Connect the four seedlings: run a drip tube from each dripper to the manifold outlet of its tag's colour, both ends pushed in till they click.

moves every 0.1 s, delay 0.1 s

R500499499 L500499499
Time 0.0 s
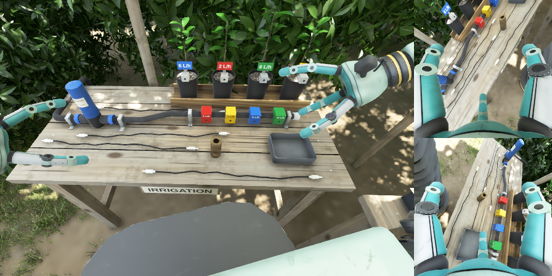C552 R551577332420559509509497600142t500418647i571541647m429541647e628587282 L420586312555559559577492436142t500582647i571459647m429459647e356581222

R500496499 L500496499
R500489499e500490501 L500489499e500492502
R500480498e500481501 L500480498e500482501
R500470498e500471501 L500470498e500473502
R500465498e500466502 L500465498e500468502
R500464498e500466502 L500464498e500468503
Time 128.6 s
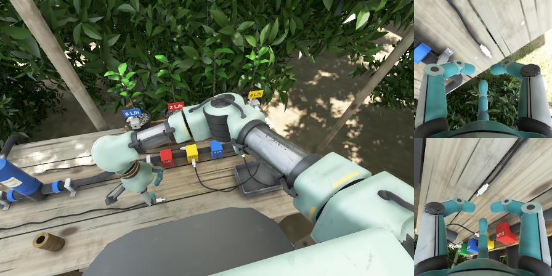C552 R453654314517598504464503593030t500477633i520511633m480512633e511581325 L311655288483598496510497401030t500523633i520488632m480489633e363594233

R502498499
L503497498
hold
hold
L502498499
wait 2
R501511499500501500500 L502512497
R501523498500502500500 L503527494501499500500
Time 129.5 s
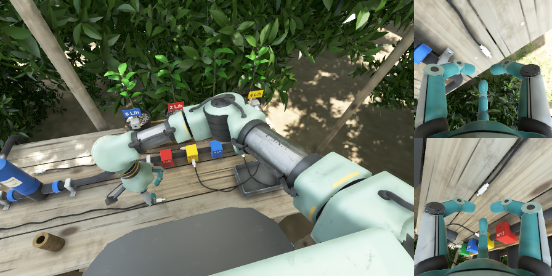C552 R453655314517598504464502593030t500477633i520511633m480512633e511581325 L312655288483598496510497401030t500523633i520488632m480489633e363594233

R500534497500503500500 L503539492501498500500
R500537496 L503541492
R499535497501502501500 L502537494500498501500
R500532497 L503532496
R501527498e498524488 L502524498
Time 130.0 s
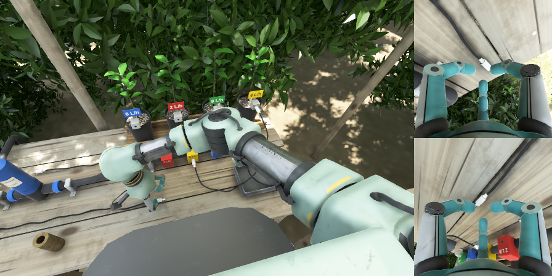C552 R452668313517598504467502594030t500477633i520511633m480512633e510590321 L312670286483599496512498401030t500523633i520488632m480489633e367599234

R502522499500501500500 L503517499
R502516499 L502509499
R501511500
R501506499 Li500500501
hold
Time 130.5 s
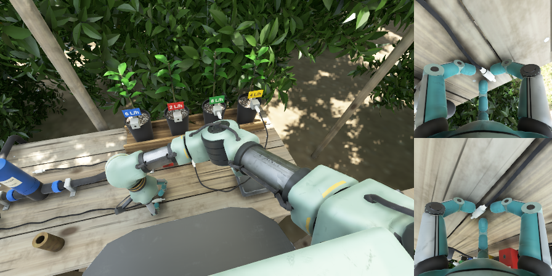C552 R452675313517598503468502595030t500477633i519511632m480512633e509595318 L312675286483598496512498401030t500523633i520489632m480489633e367601236

hold
hold
Rt500504500i498499502m504498500 Lt500496500i498501502m504502500
Rt500505500i498498502m504497500 Lt500495500i497501501m505502500
Ri497498502m505497500 Li497502501m505502500
Rt500504500i497498501m505497500 Lt500496500i497502501m505503500
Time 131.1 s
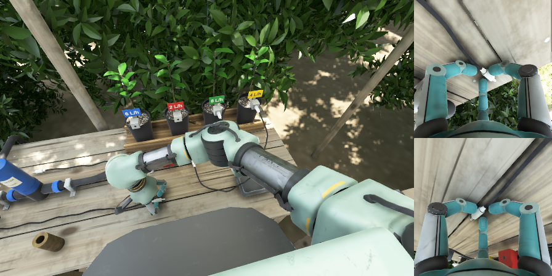C552 R452675313517599503468502595022t500481632i516509632m484510633e509596318 L312675286483598496512498401022t500518633i517490631m484491633e367601236

Rt500503500i497498501m505497500 Lt500496500i497502501m505503500
Rt500504500i497498501m505497500 Li497502501m505503500
Rt500499500i497498501m505497500 Lt500502500i497502501m501500499
Ri499499501m500500499 Li496502501m500500499
Rt500509495i491494494m512493491
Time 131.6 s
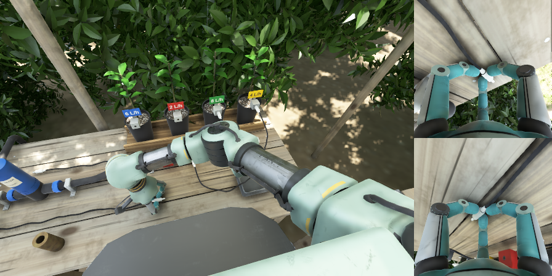C552 R452675313517599503468502595014t500483633i512507632m489507634e509596318 L312675286483598496512498401015t500517633i513493632m488492633e367601236

Rt500518488i482489483m521488480 Li496502501
Rt500523483i476486475m526484472 Lt500491495i491505493m511507492
Rt500520485i480487479m521484476 Lt500483488i482510483m520512482
R501497499t500516490i483489485m515486483 L501497498t500480486i480512478m523514478
R501489499t500515491i484489486m514486485 L501488499t500484490i485511486m516512485
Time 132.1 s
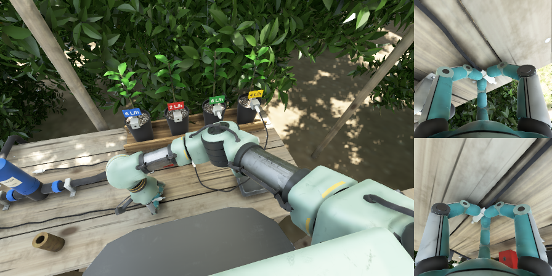C552 R452675313517598503468502595006t500486631i508506630m496508630e509596318 L312675286483598496512498401006t500515630i506494629m494493630e368601236

R502479499m514486484 L502476499
R502462500500496500500t500516490 L505460500501501500500t500485491
R504450501500492501500 L510446502503501500500i484512485
R505447503500485501500 L521438506507504501500t500483490i483512484m516514483
R506451504499480501500 L533436510511506501500t500482488i481514480m519515479
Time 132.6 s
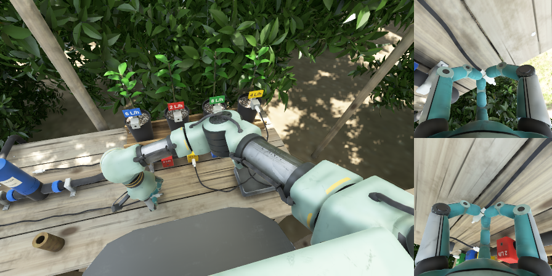C552 R453665313516599504463502593006t500486631i508507630m496508631e510590321 L313664287483598497511499401006t500514631i506494630m494493631e366598232

R507458505499476500500 L543437513514508502500t500480485i479515476m521516475
R507462505498474500500 L549438515515509502500t500479484i477516474m522517473
R508465506498474501500 L552439516516510501500e490471467
R507467506498473501500e512487509 L553441517516510501500m522517474
R507469506499474501500 L554443518517510501500
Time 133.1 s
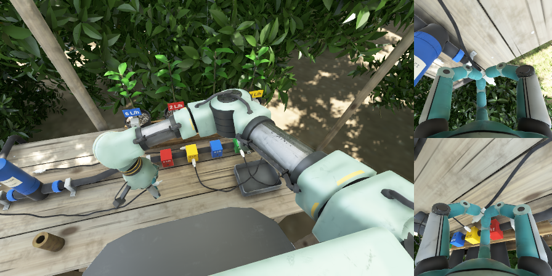C552 R455648316513599507434503575006t500486631i508507630m496508631e515578328 L330639294480596519499519402005t500514631i506494631m495493631e359585214

R507471506499473501500 L556446519518511502500
R508473506499473501500 L559451520519512502500e499489483
R508475506499473501500 L562457521520512502500e503504488
R508479506499473501500 L566466522521513502500
R508483507499474501500 L568476523522513502500
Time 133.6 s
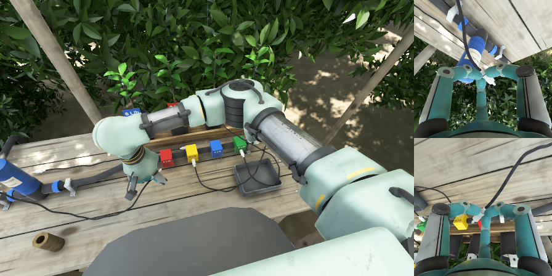C552 R457638319509599510412503547006t500486631i508507630m496508631e520575331 L352621303482588544484542411005t500514631i506494631m495493631e359581207

R508489507499474501500 L570489524523514503500t500479485i478515476m521517475e518549499
R509494507498474501500 L570499524523514503500t500483489i482513482m518515481e526562502
R509500507498473501500 L567507524523513503500m517514482e533570504
R509505508499473501500 L562510522521512502500t500484489i483513483e538569505
R510512508499473501500 L554511519518510502500
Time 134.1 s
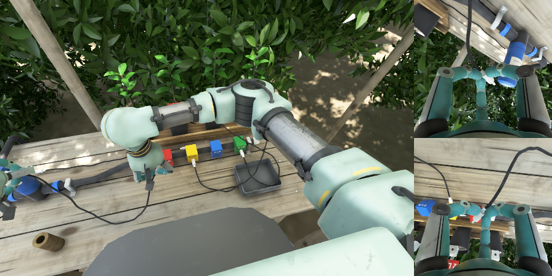C552 R459637322504599510401502513006t500486631i508507630m496508631e526577332 L378620313489570570468565431005t500514632i506493631m495492632e368602207

R510518509499474501500e517534494 L546509516515509502500
R510525509499474501500e518538492 L536507512512507502500
R510531510499474501500e517541489 L526505508509505501500
R509538511499476501500e516542486 L516502504
R507543511499479501500e513543483
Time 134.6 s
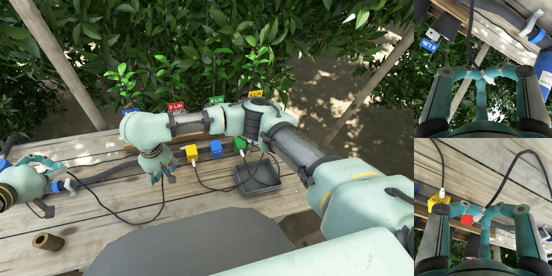C552 R462646326499600509402501479006t500486631i508507630m496508631e532591329 L391623318495558581461574445005t500514631i506494631m495492632e378617208

R504545510 L504499500
R502542508500492500500
R501533506
R501523504
R501513502
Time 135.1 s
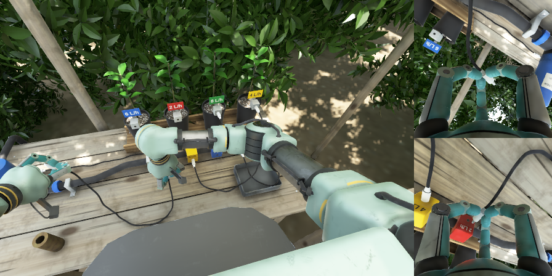C552 R463661329498600508406501467006t500486631i508507630m496508631e534603324 L392623318495558582461574445005t500514631i506493631m495492632e379617208

R501507501
hold
hold
hold
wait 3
L500499500
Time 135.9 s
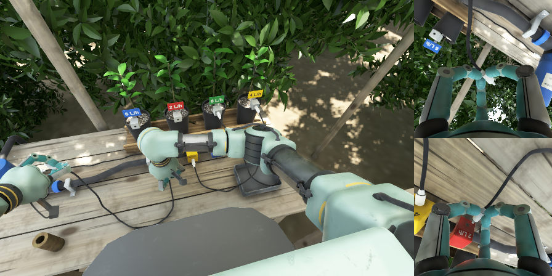C552 R463664330498600508406501467006t500486631i508507630m496508631e534604323 L392623318495558582461574445005t500514631i506493631m495492632e379617208

hold
hold
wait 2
R500500505499501501500
R499502510498503500500
R498503515497504500500
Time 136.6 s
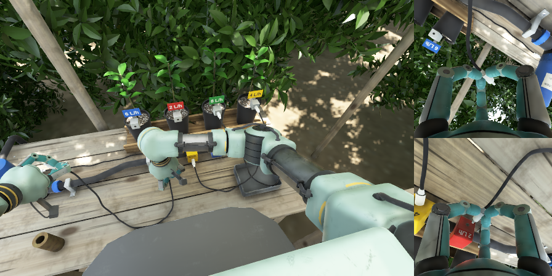C552 R463664330498600508405501467006t500486631i508507630m496508631e534604323 L391623319495558582461574445005t500514631i506494631m495492632e379617208

R497503515
R497503513
R498503510
R498502508500501501500
R499500508
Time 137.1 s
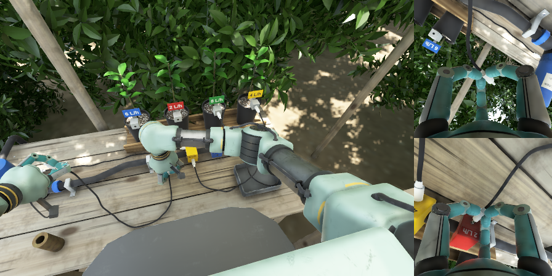C552 R461666336499600505404500470006t500486631i508507630m496508631e532604322 L391623319495558582461574445005t500514631i506494631m495492632e379617208

R499499508
R499498508
R500498508t500518488i481487482m517484480
Rt500520486i479486479m519483477
Rt500521484i477485475m521482473
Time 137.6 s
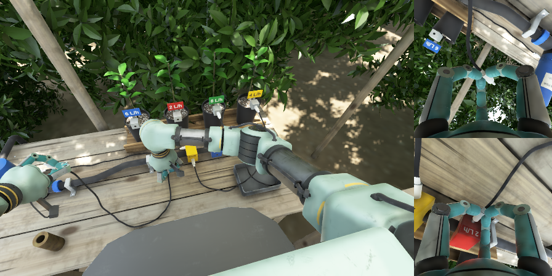C552 R460666338498600505404499471006t500487631i509507631m497508631e531604323 L391623319495558582461574445005t500514631i506494631m495492632e379617209

Rt500522484i476485475
hold
hold
R499498507500493500500
R496497508500487500500 L501499500
R494496509500481500500
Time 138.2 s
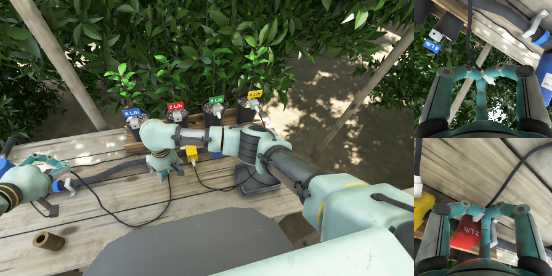C552 R460666338498600505406499466006t500487632i508507631m497508631e531604323 L391623319495558582461574445005t500514631i506494631m495492632e379617209

R492495509500479500500
R492495511501483500500
R491495512
R492495512
Rt500523482i477484474m522482472
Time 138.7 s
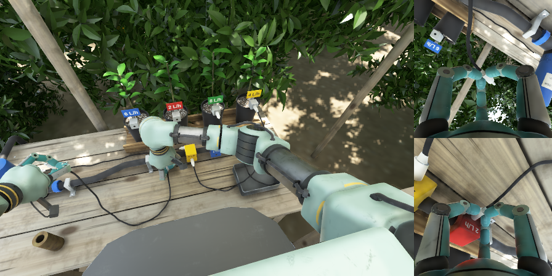C551 R459666340497600504413500450006t500486632i507507631m496508632e528603324 L390623320495557582461574445005t500514631i506494631m495492632e377618210

hold
hold
R497497504500499500500m522483472 L505500503498503502500
R501498500500500501500t500517488i484488483m515488482 L513500506495506503500
R501498499t500503496i499497495m499497495 L524500511492510505500
R501498498t500492501i511503501m487505501 L533500514489513507500
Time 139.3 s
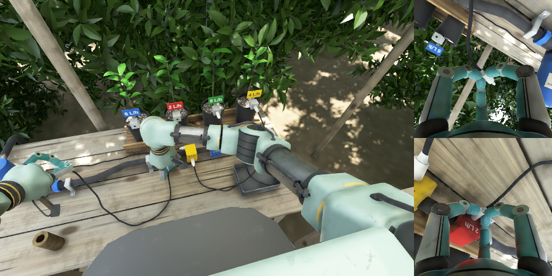C552 R460666340497600504413499451007t500485632i507507631m496508631e530603323 L394623321497560580457571445005t500514631i506494631m495492632e376616213

R502492495t500491501i514505502m484506501 L541499515487516508500e489489553
R503483491t500492501i515505503m484505502 L545498515485517509500e493490562
R506469484i508503502m489502502 L547497515485518510500
R510456479t500500499i502501501m497500501 L548497516484518510500
R521448483502503503500i499500500m501499500e525476518 L549498517484518510500
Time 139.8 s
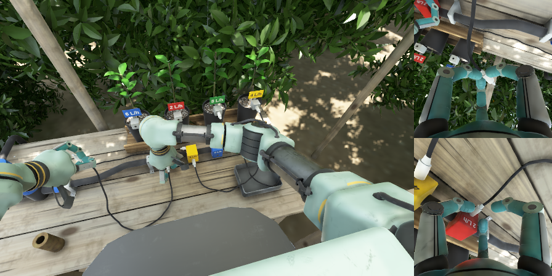C552 R461659335496600504413499450034t500475633i522512633m478513633e534600325 L411624326506574567438555444005t500514631i506494631m495492632e374612233

R535446490505507506500e542476518 L549498518484518510500
R551452503507512510500t500501500e563482514 L551499519484518510500
R561459513509515512500e577488508 L553499520485519510500
R568467520510517514500 L555500521485519510500
R570470523511518515500 L557501521485518510500
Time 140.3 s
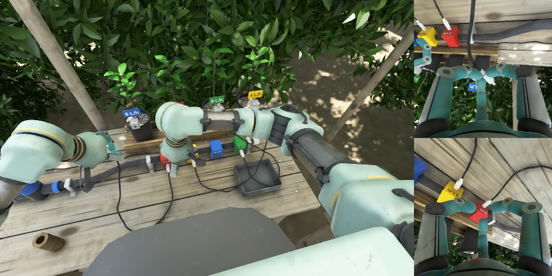C552 R478642336486598515408492462031t500477632i521512633m479512632e556593330 L430625333509587548419535452005t500514631i506494631m495492632e381607261

R570472524512518515500 L559502522484518510500e542480570
R570473524512518516500 L561503522484518510500e549480568
R570476524512518516500 L564505524484518510500e557480565
R571479525512519516500 L567506525485518510500e563480561
R571481525512519515500 L569506525485518510500e570480556
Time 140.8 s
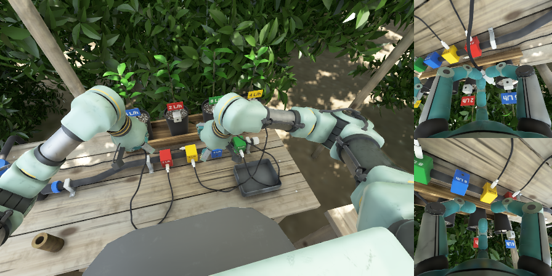C552 R503632347471590534404476483031t500477632i521512633m479512632e589592320 L452627341506596527406514468005t500514631i506494631m495492632e398599287

R571483525512519515500 L568507526486518509500t500482488i481513481m518515480e575482549
R570486524512518515500 L559509529487515508500t500483489i483513483m516514482e576487539
R569488524512518516500 L547512533490513507500t500482488i480514480m519515479
R569490524512518516500 L528514534493508505500t500480485i478515476m521517475
R567491524512518515500 L511514532t500478483i477516473m523518472
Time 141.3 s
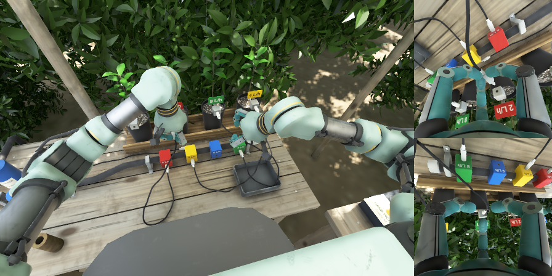C552 R529627357465576555409458502031t500477632i521512633m480512632e615588300 L473632353499600510401500486005t500514632i506493631m495492632e424593302

R564493523512517514500 L500512525
R558494521511516513500 L495510518
R550495518510514512500 L496506510
R542495515508511510500 L497502505t500481486i479515478m520516477
R533496511506509508500 L499500502t500484489i482513483m516514482
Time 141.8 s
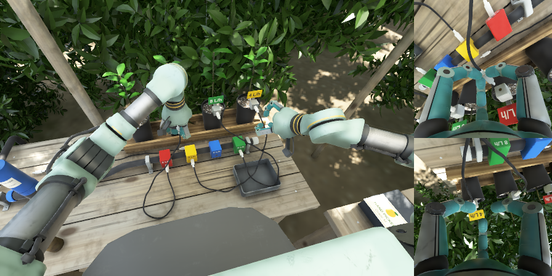C552 R552625366466562571420442512031t500477632i521512633m480512632e629579284 L473636361498600508401499487005t500514632i506493631m495492632e431594303

R524497508504506506500 L499499500
R514498504
hold
R501498499501501500500
hold
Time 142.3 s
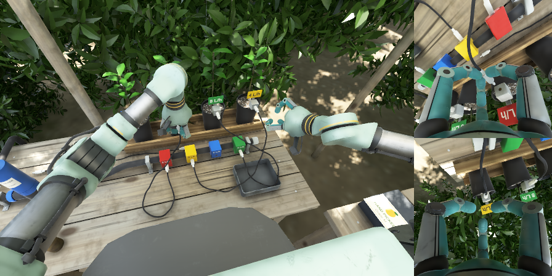C552 R558624369467557575424437514031t500477632i521512633m480512632e631576281 L473636361498600508401499487005t500514632i506493631m495492632e431595303

hold
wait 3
L498498498
R498499499 L497498498
hold
L498498498
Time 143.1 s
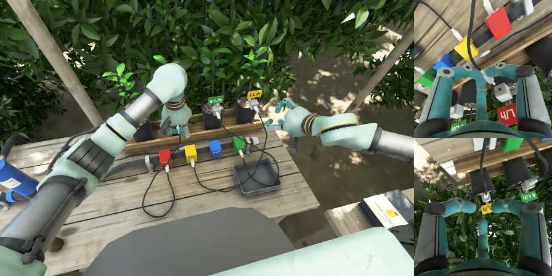C552 R558624369467557575423437515031t500477632i521512633m480512632e631577281 L473636361498600509401499487005t500514632i506493631m495492632e431595303

hold
R499498498
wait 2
L498498504499501499500
L498498511497501499500
L497498516497502499500
L497499516497501499500
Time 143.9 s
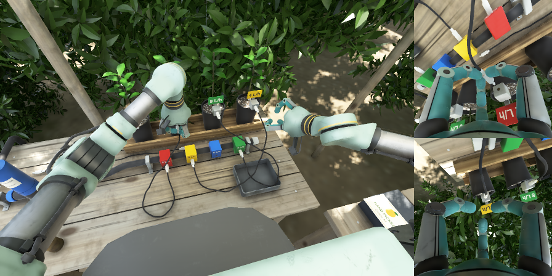C552 R558624369468557575423437515031t500477632i521512633m480512632e631577281 L472636363499600507401499488005t500514632i506493631m495492632e433593304

L497500513
L498501510
L498500508
L498500507
L497499507
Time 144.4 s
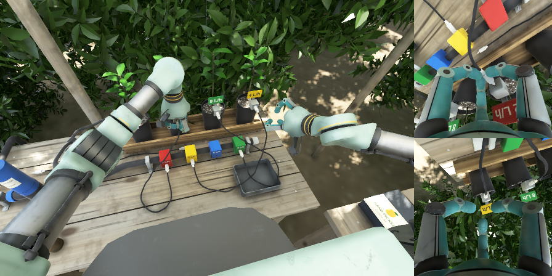C552 R558624369468557575423437515031t500477632i521512633m480512632e631577281 L472637368499600505401500489005t500514632i506493631m495492632e437590305

L497498506
L497498505t500481487i480514479m519515479
Lt500479485i478516476m521517475
Lt500478483i476517472m522518472
hold
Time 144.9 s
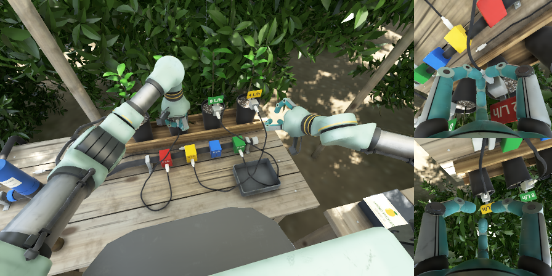C552 R558624369467557575423437514031t500477632i521512633m480512632e631577282 L471637370499600505401500489005t500514632i507493632m495492632e438589307

hold
hold
L498497504500502500500
L498496506500503500500
L498495508501504500500
L498494509501504500500
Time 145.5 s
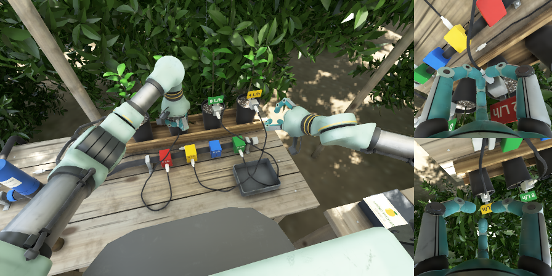C552 R558624369467557575423437514031t500477632i521512633m480512632e631577283 L471637371500600504400500490005t500514632i507493632m496493632e439588307

L497494511
L497494512
hold
L498494508
hold
